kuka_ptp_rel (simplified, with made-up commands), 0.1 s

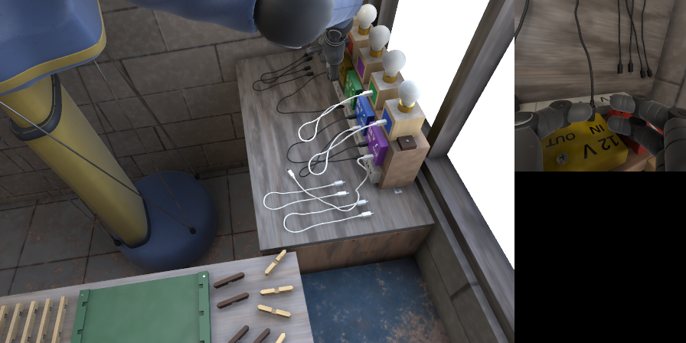R joints 81 45 -111 94 -38 2 60, 816 -186 914, 17 43 -89, 20 87 46, 20, tips 0 -22 159, 15 21 160, -15 20 160. Torso joints 906. Camera 296 -1047 1683, 14 57 -81, 93 -36 -10

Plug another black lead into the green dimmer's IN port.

PTP_REL {A1 -0.57, A2 -2.83, A3 2.34, A4 -1.03, A5 -5.21, A6 -1.31, A7 0.26}
GRIP(19.9)
